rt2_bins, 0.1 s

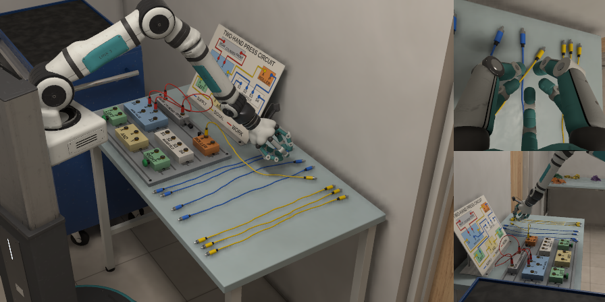R 687 -354 95, 48 -48 -73, -81 -56 -17, 29, tips 0 -22 147, 21 -7 147, 13 18 146, -13 19 146, -22 -7 147. Base. Camera -770 -1561 1346, 58 59 -55, 71 -70 0

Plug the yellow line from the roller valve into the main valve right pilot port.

0 130 119 122 127 126 122 209 128 128 128 128 128 128 128 128 128 128 128 128 128 128 128 128 128 128
